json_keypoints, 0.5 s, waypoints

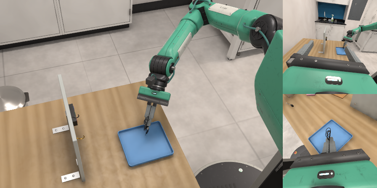R 471 -185 78, 35 69 -64, 89 -45 0, 1. L 628 245 311, 13 -99 -7, -99 -13 -9, 110. Camera 651 425 985, -15 -63 -76, -98 18 5
{"right": {"points": [429.5, -267.8, 154.5, 461.5, -180.3, 78.2, 480.6, -189.9, 78.3]}, "left": {"points": [611.8, 363.9, 319.4, 563.6, 237.0, 305.3, 692.1, 253.5, 316.5]}}

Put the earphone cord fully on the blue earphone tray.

{"right": {"points": [438.7, -245.1, 117.9, 469.0, -162.4, 35.7, 487.8, -171.8, 35.9]}, "left": {"points": [611.8, 363.8, 319.3, 563.6, 236.8, 305.2, 692.1, 253.4, 316.5]}}
